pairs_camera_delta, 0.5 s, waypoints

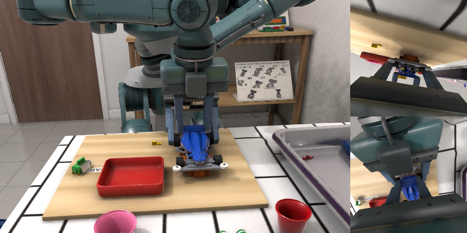R 34 14 552, 2 87 49, 100 -5 4, 39. L 35 40 565, 4 86 -52, 100 -3 2, 74. Base. Camera 283, -3 -93 -37

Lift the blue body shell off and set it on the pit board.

R: position x=-1 y=-13 z=-5 rotation rx=+0.1 ry=-0.1 rz=-0.1 grip=-6 | L: position x=+2 y=+14 z=+6 rotation rx=+1.6 ry=-0.1 rz=+0.4 grip=-8 | base forward=+0 left=+0 turn_left=+0.0
